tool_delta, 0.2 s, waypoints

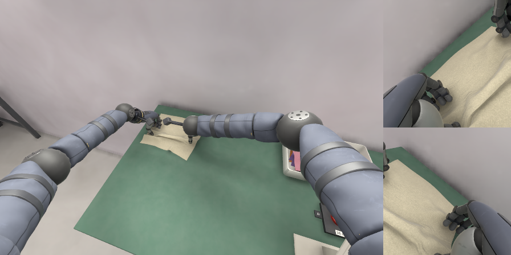R 2 623 512, -5 100 5, 21 -4 98, 49, tips 14 12 125, 21 76 125, 4 76 125, -13 76 122, -27 78 109. L -182 645 570, 7 100 -1, -48 3 -88, 37, tips 15 -18 125, 21 -69 126, 4 -70 125, -13 -64 122, -27 -66 109. Base. Head 0 48. Camera 661, 0 74 67, 100 0 0

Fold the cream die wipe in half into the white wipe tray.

R499507517501500500489t501510499i500495500m500497500r500498500l500498500 L499500506501499499495t499496500i500500500r500500500l500500500 B500500500
